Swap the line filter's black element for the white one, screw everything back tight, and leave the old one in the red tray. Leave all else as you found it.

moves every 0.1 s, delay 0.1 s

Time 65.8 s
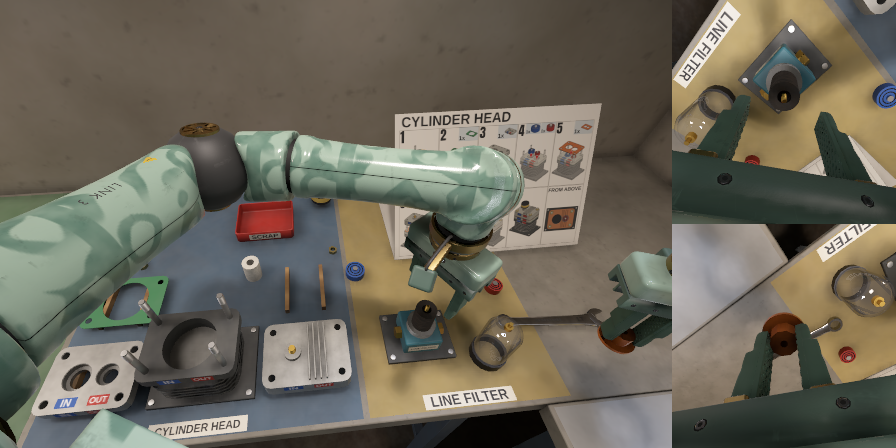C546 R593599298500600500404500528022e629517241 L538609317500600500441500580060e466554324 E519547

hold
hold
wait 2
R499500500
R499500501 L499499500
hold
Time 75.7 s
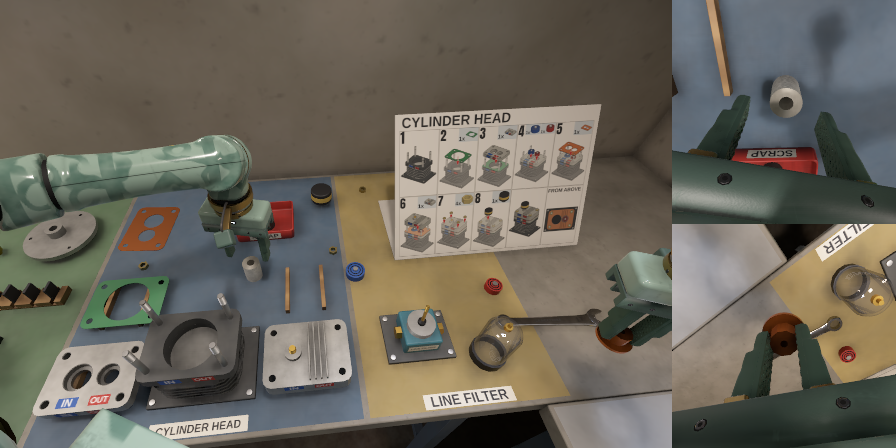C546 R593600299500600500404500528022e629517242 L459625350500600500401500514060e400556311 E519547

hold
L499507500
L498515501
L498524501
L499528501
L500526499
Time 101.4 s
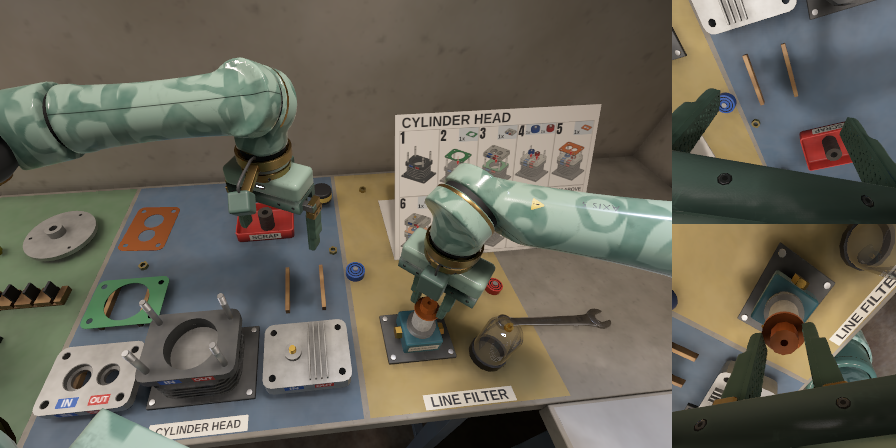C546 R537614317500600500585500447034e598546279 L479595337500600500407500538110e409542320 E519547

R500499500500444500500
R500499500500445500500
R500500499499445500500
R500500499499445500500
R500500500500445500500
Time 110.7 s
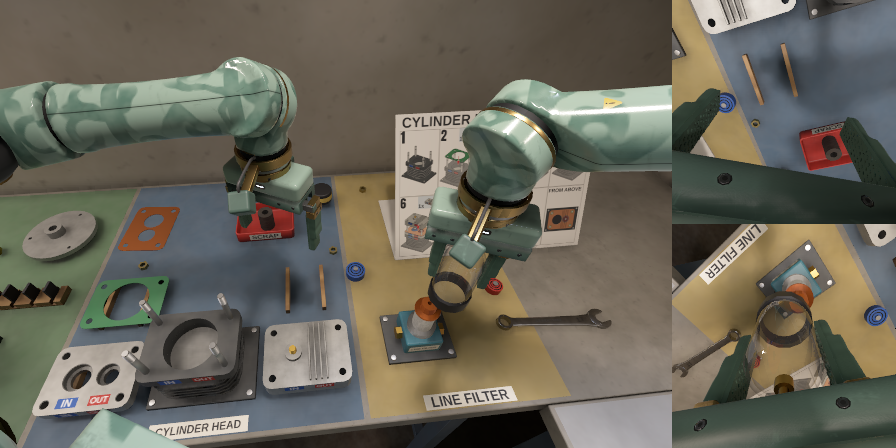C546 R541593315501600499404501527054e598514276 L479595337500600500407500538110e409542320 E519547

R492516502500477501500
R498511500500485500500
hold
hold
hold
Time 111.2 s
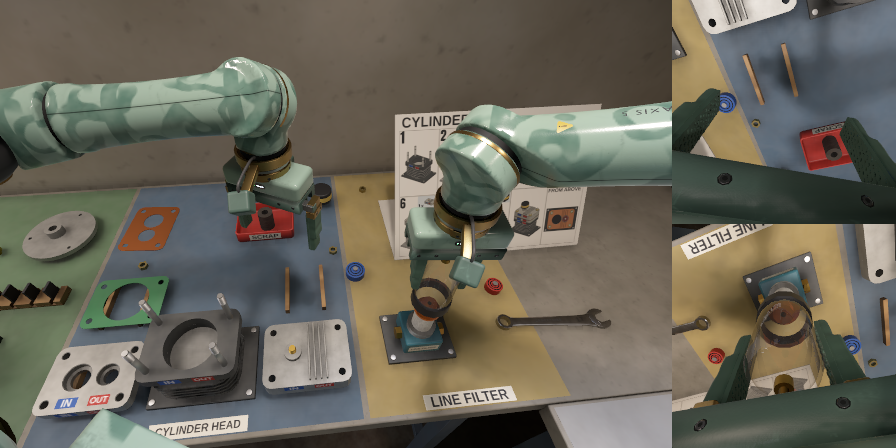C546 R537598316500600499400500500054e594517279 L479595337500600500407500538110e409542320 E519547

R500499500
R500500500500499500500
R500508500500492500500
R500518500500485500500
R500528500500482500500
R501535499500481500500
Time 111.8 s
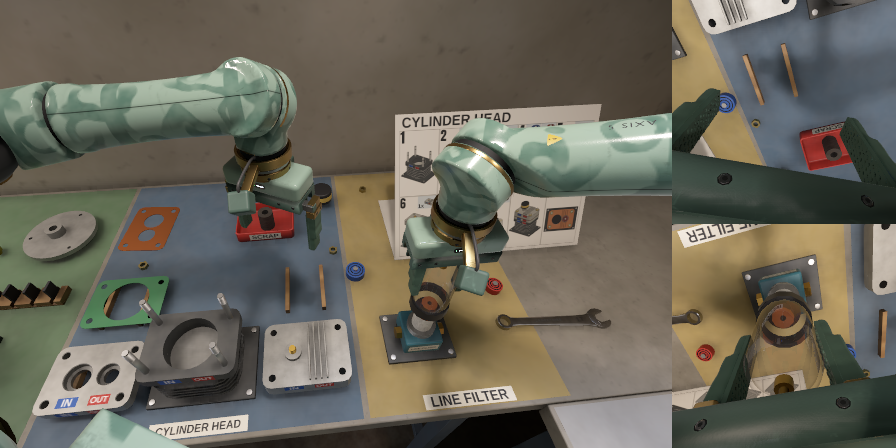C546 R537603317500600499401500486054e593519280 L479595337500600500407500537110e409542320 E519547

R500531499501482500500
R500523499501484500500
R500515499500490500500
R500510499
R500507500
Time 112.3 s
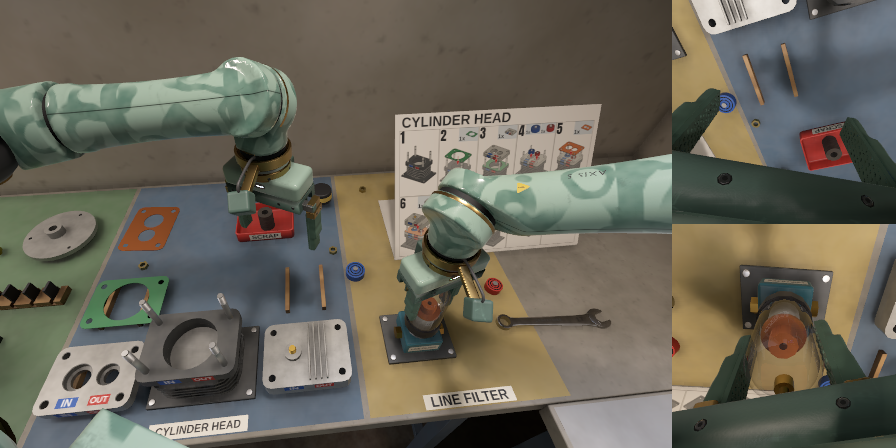C546 R537616316501600500408500461054e592527282 L479595337500600500407500538110e409542320 E519547

R500506500
R500504499
hold
hold
R500500500500514500500
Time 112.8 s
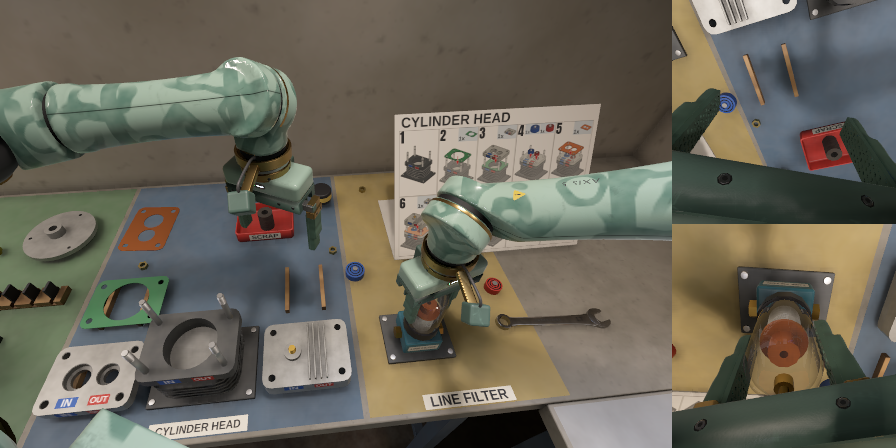C546 R537618317500600500408500462054e591529283 L479595337500600500407500537110e409542320 E519547

R500500500501531500500
R499500500501547500500
R499500500501557500500
R499500500501561500500
R499500500501562499500
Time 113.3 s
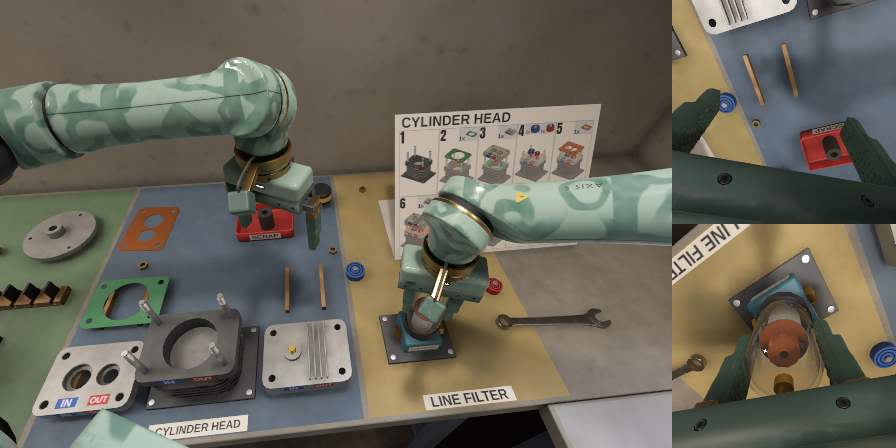C546 R537618316500600499405500532054e593531282 L479595337500600500407500538110e409542320 E519547

R500500500501562499500
R500500500501562499500
R500501500501563499500
R500501500500561499500
R499501500500562499500
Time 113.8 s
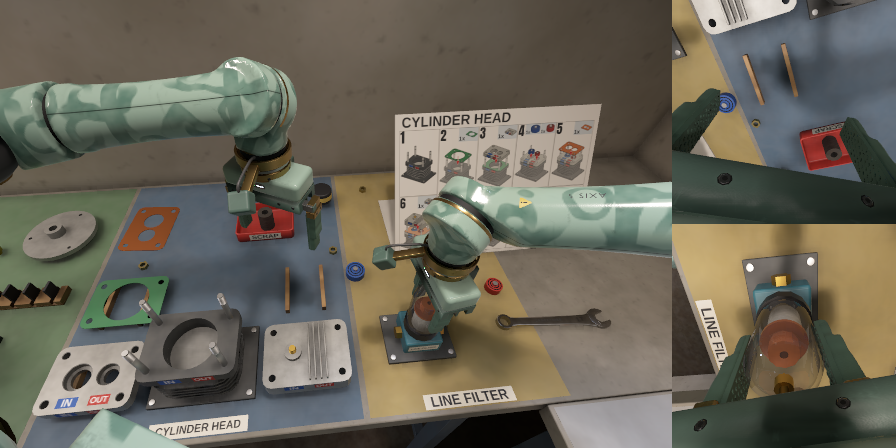C546 R537619317500600500487500599054e595536281 L479595337500600500407500538110e409542320 E519547

R499501500500563499500
R499501500500562500500
R499501500501563500500
R499501500501563500500
R499501500501561499500
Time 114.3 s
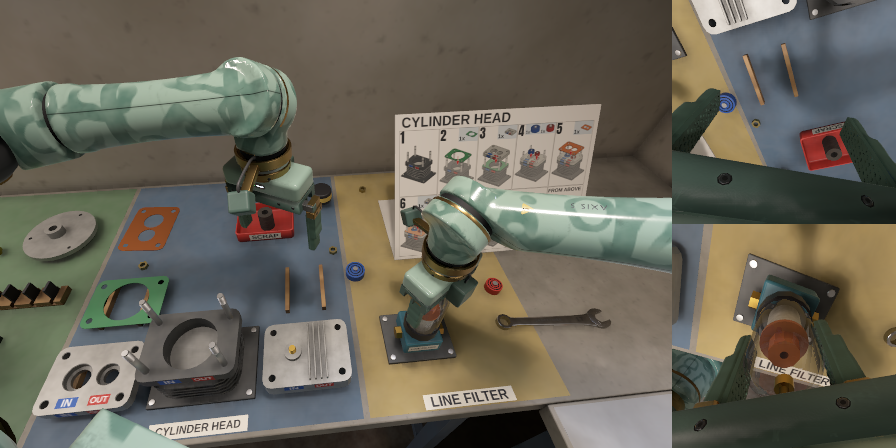C546 R537619317499600500584501554054e597542280 L479595337500600500407500538110e409542320 E519547

R499501500501562499500
R499501500501562499500
R499501500501562499500
R499501500501562499500
R499501500501562499500
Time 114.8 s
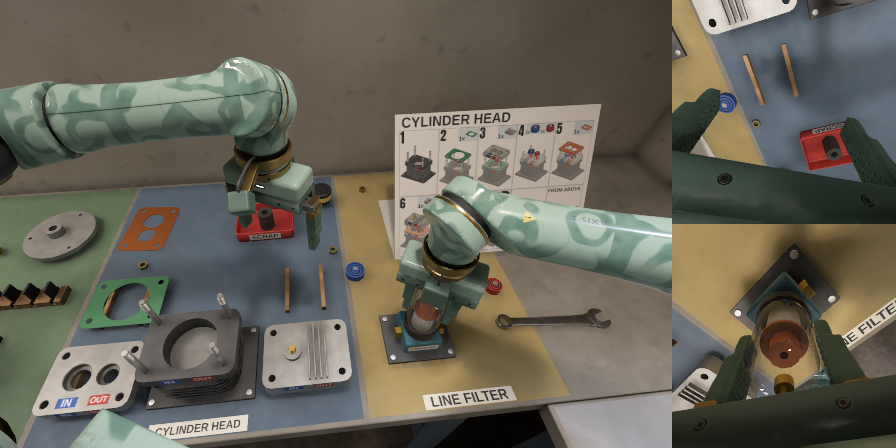C546 R537619317499600500585501448054e598550278 L479595337500600500407500538110e409542320 E519547

R499501500501562499500e498521495
R499501500500562499500
R499501500500562500500
R499501500501559500500
R499501500501551500512
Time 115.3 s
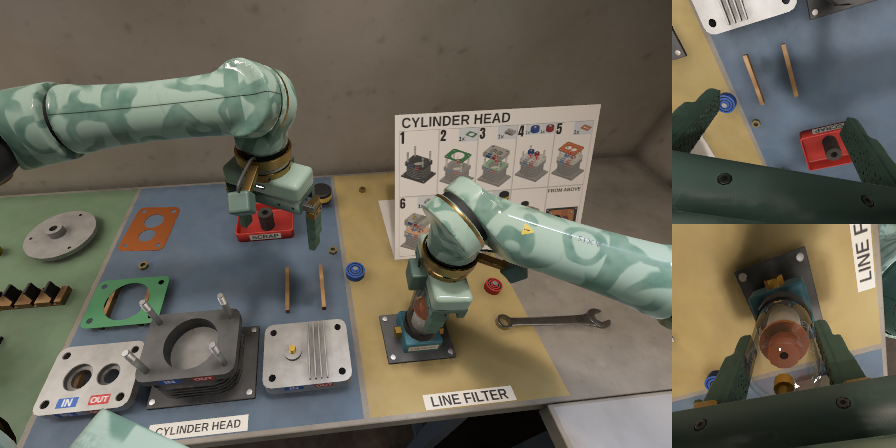C546 R537619317500600500501500400054e597560276 L479595337500600500407500537110e409542320 E519547

R499501500500520500500
R499500500500485500500
R500498500500459500500
R500499499500447500500
R500499499500442500500
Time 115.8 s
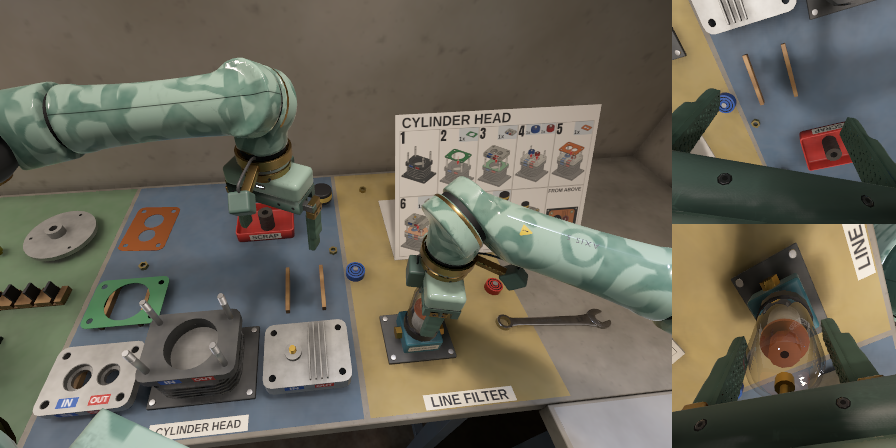C546 R537619317500600500497500400066e597561275 L479595337500600500407500538110e409542320 E519547

R500499500500442500500
R500499500500442500500
R500499500499442500500
R500499499499441500500
R500499499500441500500
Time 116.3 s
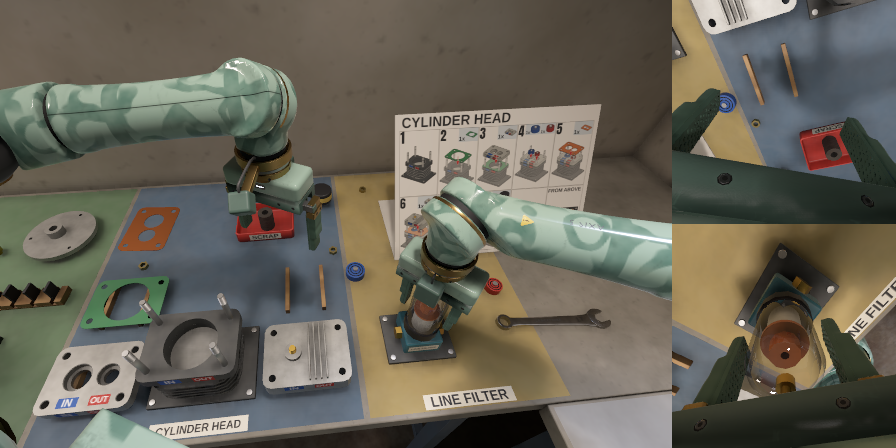C546 R537619317500600500585500448066e598552278 L479595337500600500407500538110e409542320 E519547

R499499499500442500500
R500499500499442500500
R500499500499442500500
R500499500500442501500
R500499500500441501500
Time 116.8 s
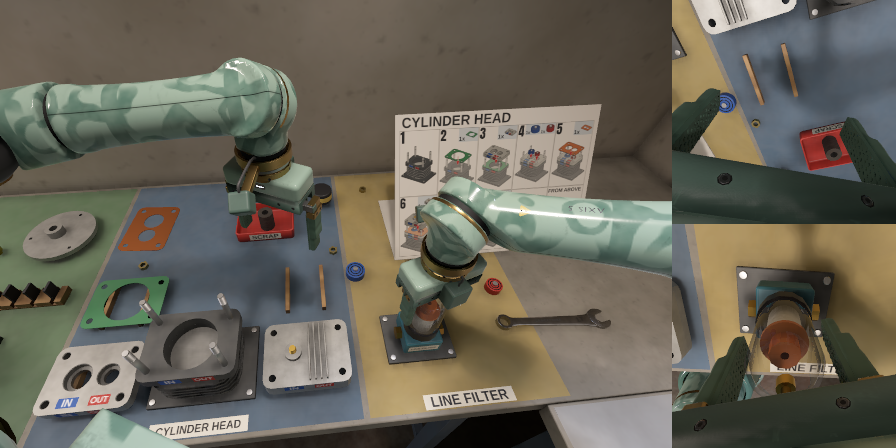C546 R537619317500600500587500549066e597544280 L479595337500600500407500538110e409542320 E519547

R500499500500442500500
R500499500500443500500
R500499499499442500500
R500500499499441500500
R500500499500441500500
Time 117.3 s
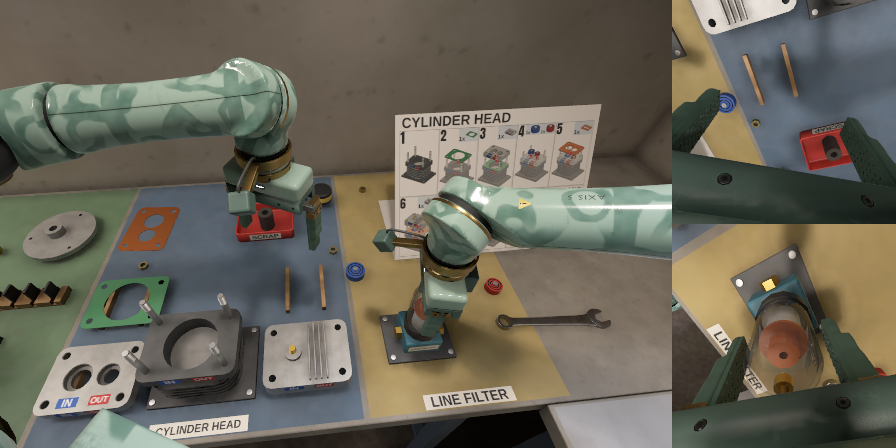C546 R537619317500600500512500599066e595537281 L479595337500600500407500538110e409542320 E519547

R500499500500441500500e498493501
R500499500500442500500
R500499500500442500500
R500499499500442500500
R500500499499445500500
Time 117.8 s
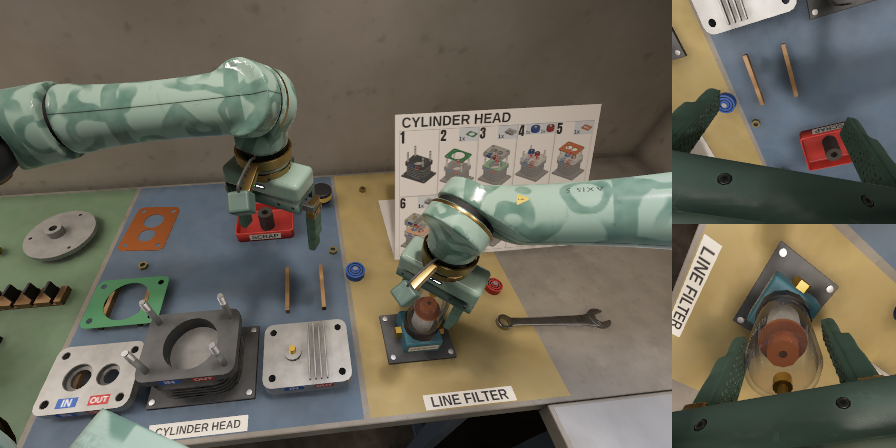C546 R537619317500600500413500550066e593532282 L479595337500600500407500538110e409542320 E519547

R500501500499452500460
R500501500500483500460
R500500500500517500460
R499500500500542499490
R499500500501554499490
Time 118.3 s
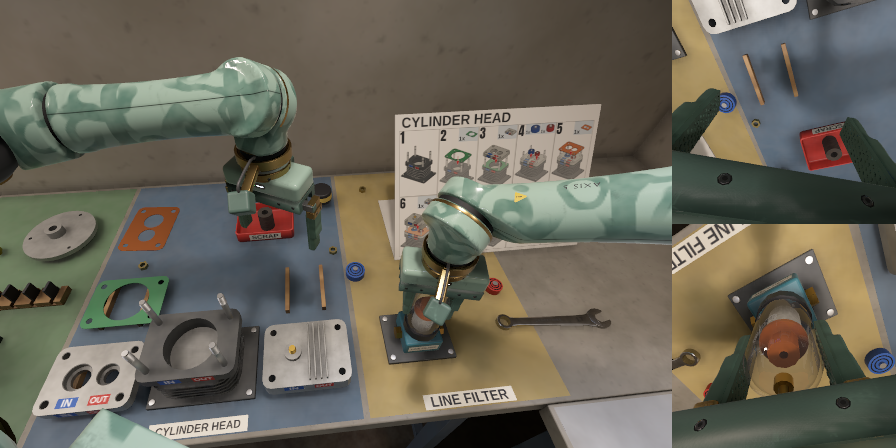C546 R537619317500600500402500522054e592531282 L479595337500600500407500538110e409542320 E519547

R499500500501559500490
R499500500500561500500
R499500500500560499500
R499500500501560499500
R499500500501561499500
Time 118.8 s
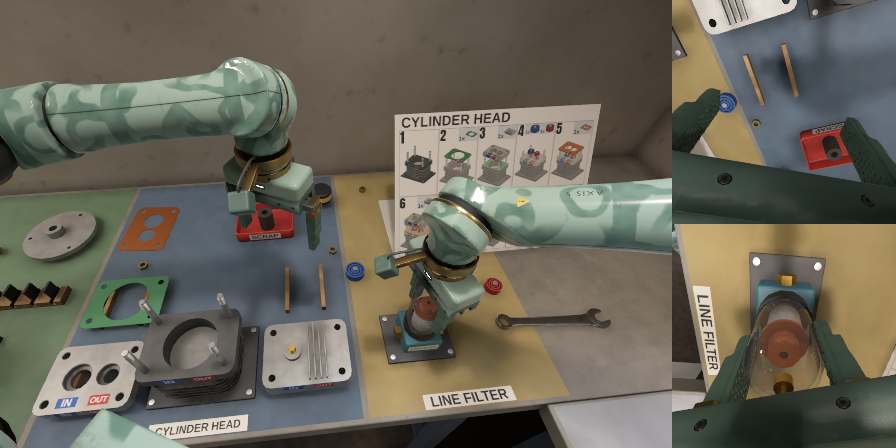C546 R537619317500600500470500596054e594535282 L479595337500600500407500538110e409542320 E519547

R499500500501561500500
R499500500501560500500
R499500500501560499500e504516497
R499500500501561499500
R499500500501560499500
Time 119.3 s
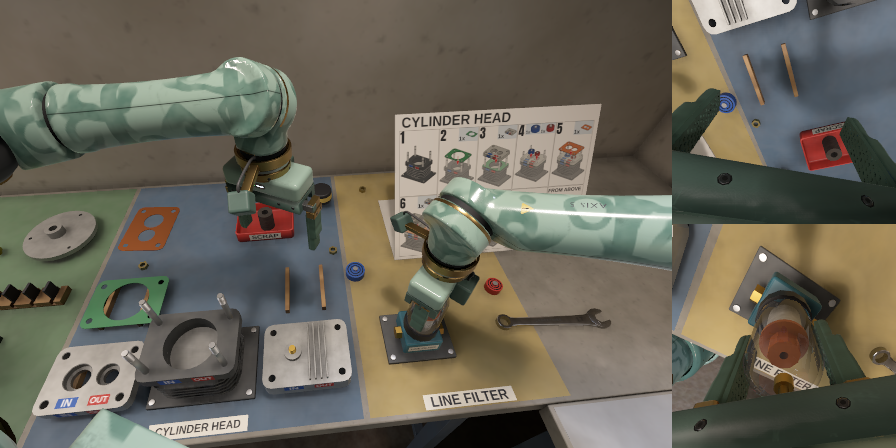C546 R537619316500600500571501570054e596541280 L479595337500600500407500538110e409542320 E519547

R499500501501560499500
R499500501501560499500
R499500501501561499500
R499500501501560499500
R499500501501560499500
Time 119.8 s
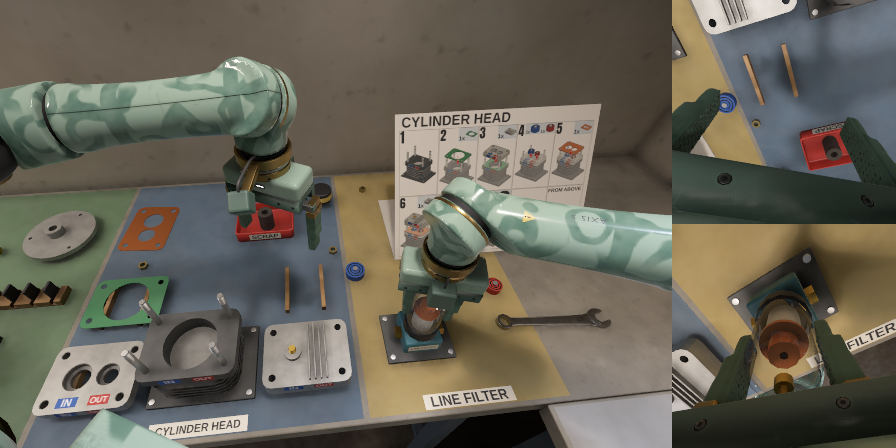C546 R537619316499600500596501471054e598549279 L479595337500600500407500538110e409542320 E519547

R499500500501561499500
R500500500500561499500
R500500500500561499500
R500500500501560499500
R499500500501560499500
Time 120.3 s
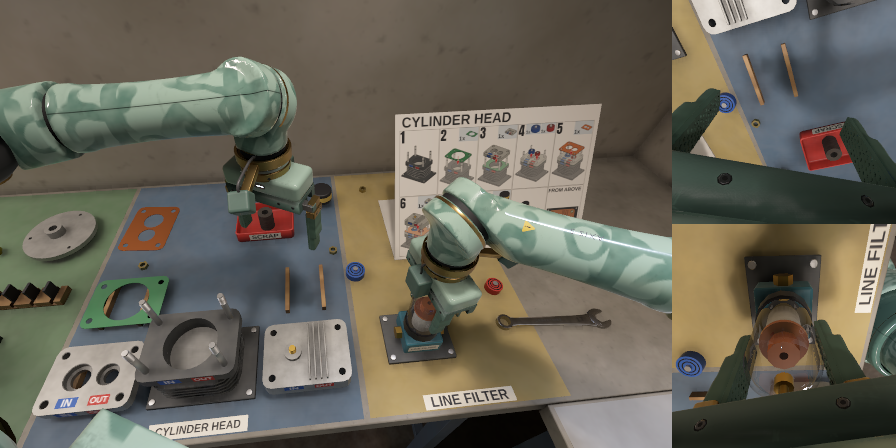C546 R537619316500600500519500402054e598557276 L479595337500600500407500538110e409542320 E519547

R499500500501558500500
R499500500501552500500
R499500500501533500500
hold
hold
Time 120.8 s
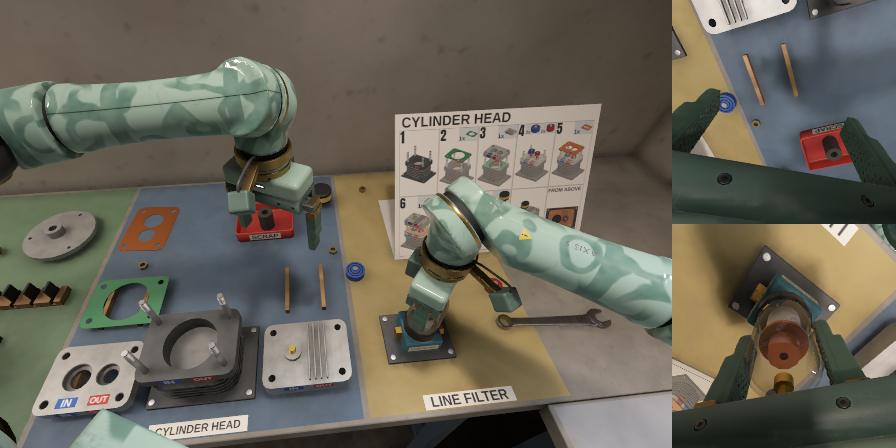C546 R537619317500600499442499419054e597564274 L479595337500600500407500538110e409542320 E519547

hold
R499499500501486500512
R499499500500470500500
R500499500500455500500
R500499499500446500500
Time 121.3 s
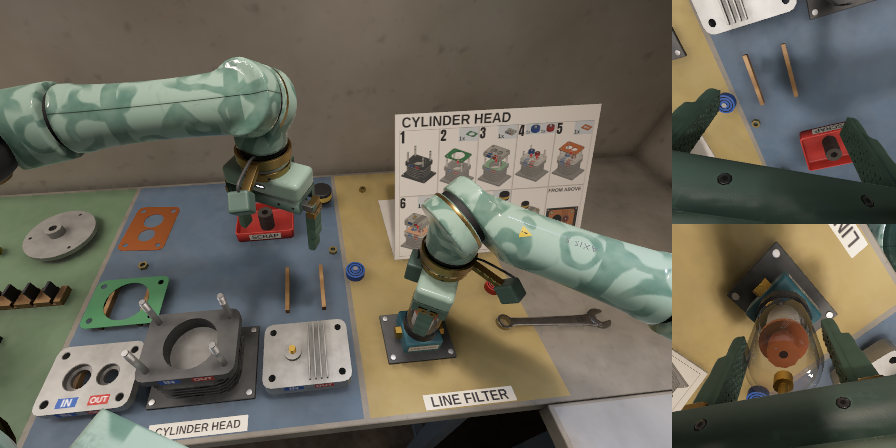C546 R537619317500600499467499406066e597562275 L479595337500600500407500537110e409542320 E519547

R501499499500441500500
R500499500500440500500
R500499500500441500500
R500499500500440500500
R500499499500440500500
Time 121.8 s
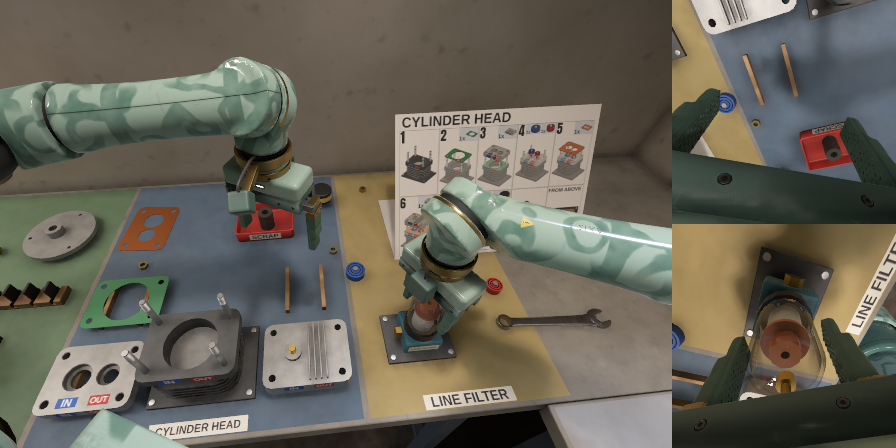C546 R537619317500600500566500425066e598553277 L479595337500600500407500538110e409542320 E519547

R500499499499441500500
R500500500499440500500
R500500500500440500500
R500500500500443501500
R500500500500451500460
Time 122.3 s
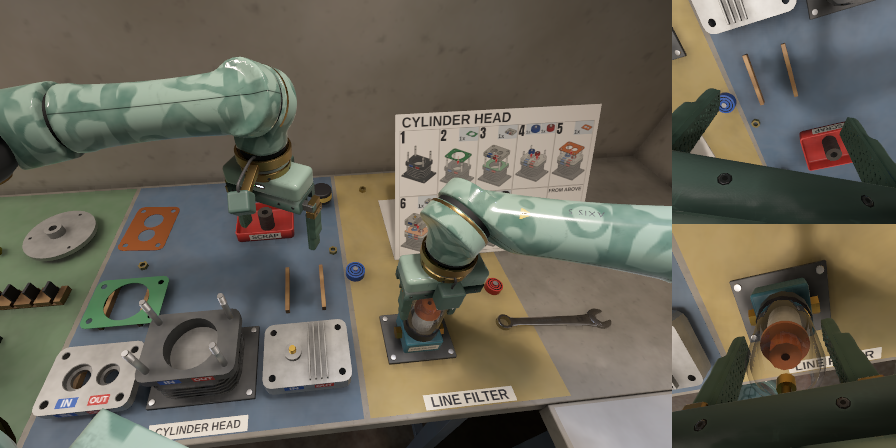C546 R537619316500600500597500523066e597545279 L479595337500600500407500538110e409542320 E519547

R500500500500481500460
R500500499500514500460
R500500499500540500490
R500500499500552500490e503516496
R499500499500556500490
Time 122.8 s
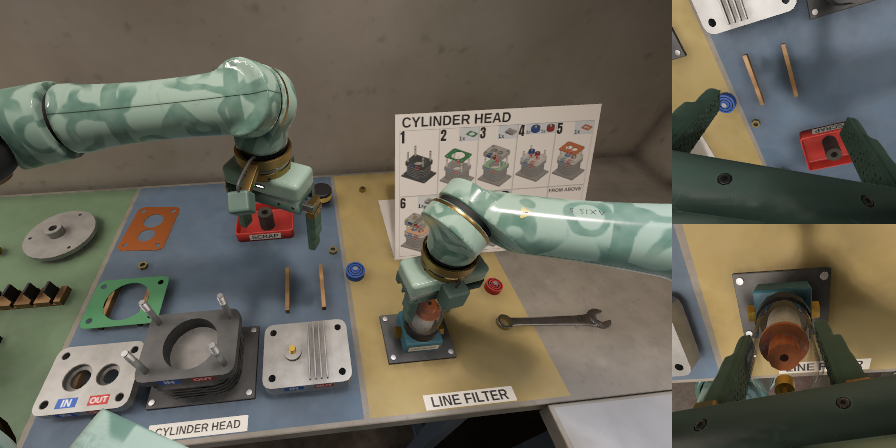C546 R537619317500600500599500516054e597544279 L479595337500600500407500538110e409542320 E519547

R499500499501556500500
R499500499501554500500
R499500499501551500500
R499500499501541500500
R499500500501530500500
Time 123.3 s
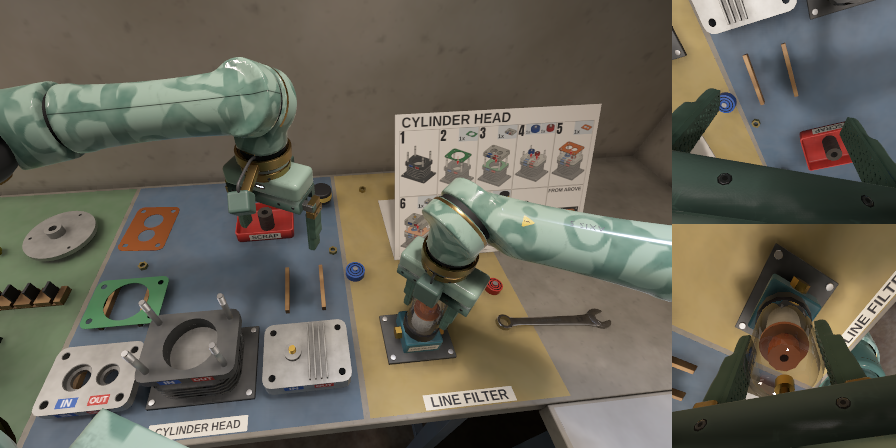C546 R537619316500600500570500429054e598552277 L479595337500600500407500537110e409542320 E519547

R499500500501525500500
R499500500501524500500
R499500500501524500500
R499500500501524499500
R498500500501524499500
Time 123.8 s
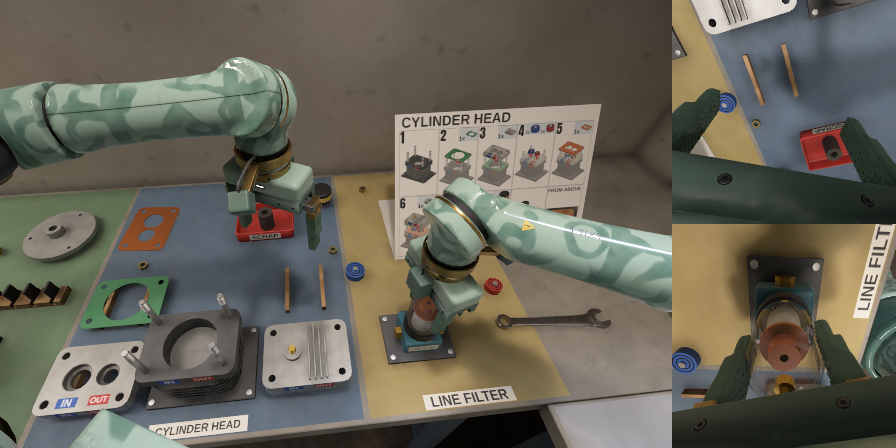C546 R537619317500600499532500405054e598556277 L479595337500600500407500538110e409542320 E519547

R498500500501524499500
R498500500501519500500
R499500500501513500500
R500499500500497500500
R500499500500493500500
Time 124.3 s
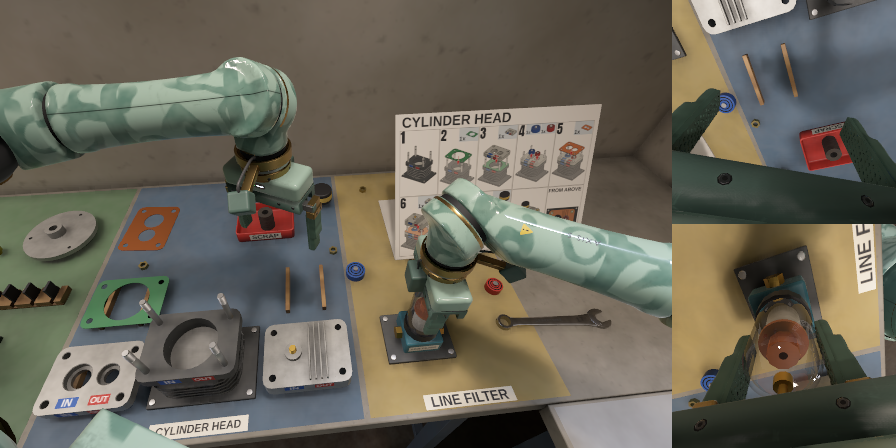C546 R537619316500600500504500400055e598559276 L479595337500600500407500538110e409542320 E519547

hold
hold
hold
R501499500500499500536
R501496500500499500540
R500489499500499500540
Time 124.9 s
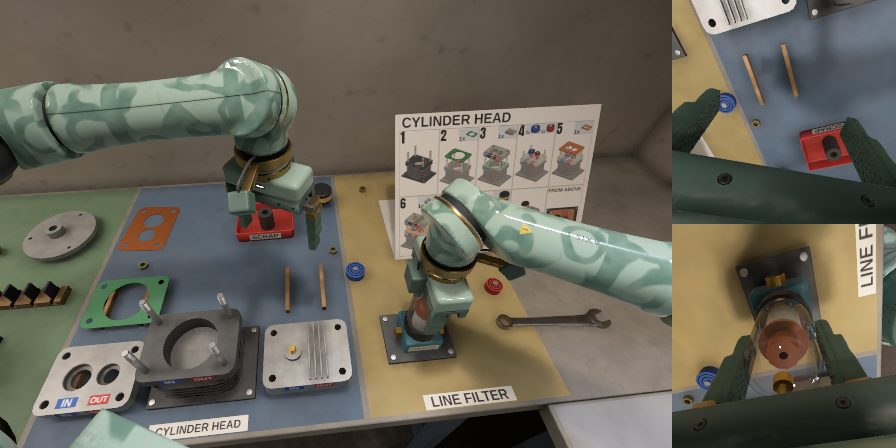C546 R537619317500600500509500400069e598558276 L479595337500600500407500538110e409542320 E519547

R500479499500499500516
R500466500
R500456500
R503452499
R508456496
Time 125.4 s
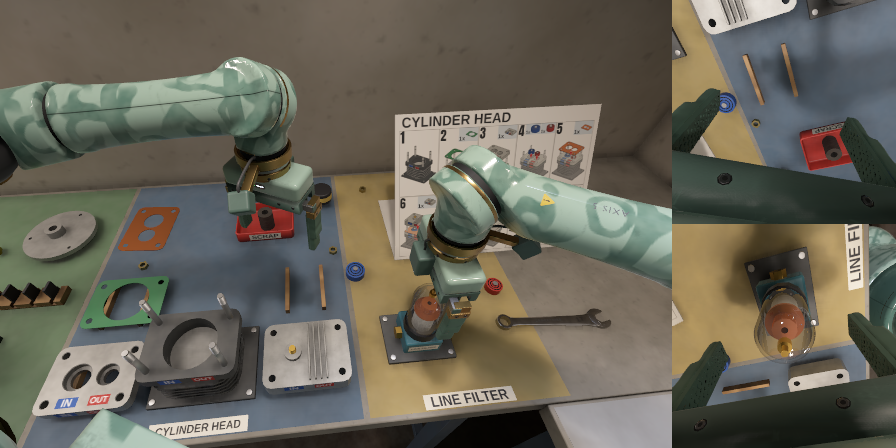C546 R537606317500600500510500400110e599550277 L479595337500600500407500538110e409542320 E519547

R519467493
R530479490
R543490486
R552497483
R552500483
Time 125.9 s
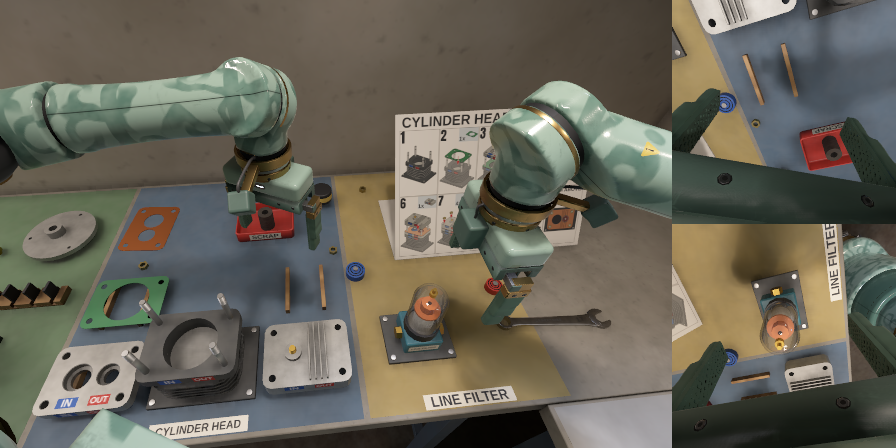C546 R549591313500600500510500401110e610541271 L479595337501600500407500538110e409542320 E519547

R547500484
R535500488
R523500492
R512500496
hold
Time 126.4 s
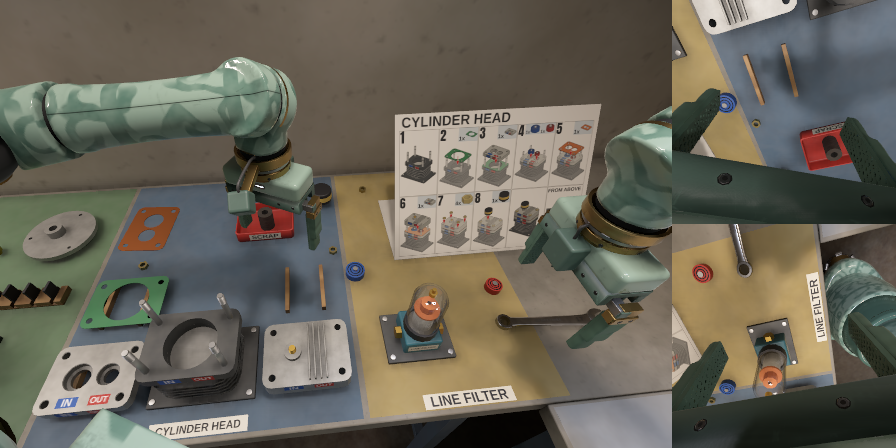C546 R571591306500600500510500401110e624540256 L479595337500600500407500538110e409542320 E519547

hold
hold
hold
hold
hold
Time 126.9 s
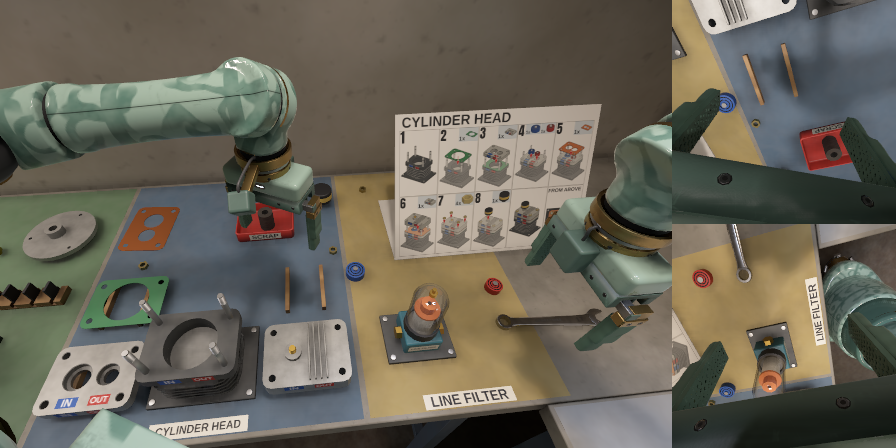C546 R572591306500600500510500401110e624539255 L479595337500600500407500538110e409542320 E519547

hold
hold
hold
hold
hold
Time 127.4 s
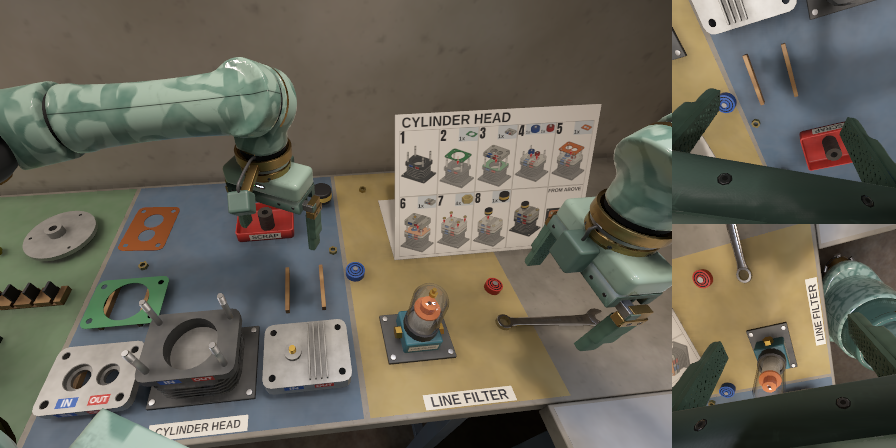C546 R572591306500600500510500401110e624539255 L479595337500600500407500538110e409542320 E519547

done
